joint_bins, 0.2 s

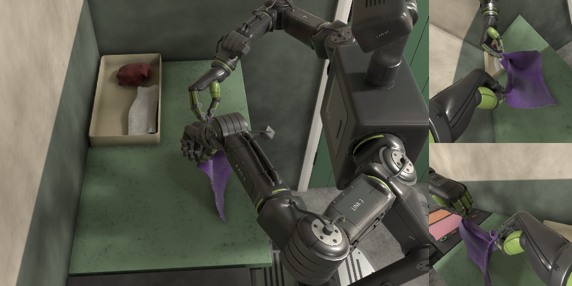R joints 66 63 -63 129 72 -38 65, 422 -68 1074, -6 72 -69, 95 26 18, 0, tips 16 40 123, 22 52 125, 2 47 126, -12 47 122, -28 49 109. L joints 118 50 -102 118 103 -50 -12, 430 90 1095, 24 5 -97, -24 97 -1, 0, tips 15 -42 124, 22 -54 127, 5 -43 122, -12 -47 122, -28 -49 109. Torso joints 426. Base. Camera 402 836 1959, 0 -68 -74, -100 0 0

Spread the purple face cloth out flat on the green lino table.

118 120 121 110 125 139 117 0 128 128 128 128 128 128 128 128 128 128 128 128 128 128 128 114 123 118 114 127 140 111 0 128 128 128 128 128 128 128 128 128 128 128 128 128 128 128 128 128 128 128
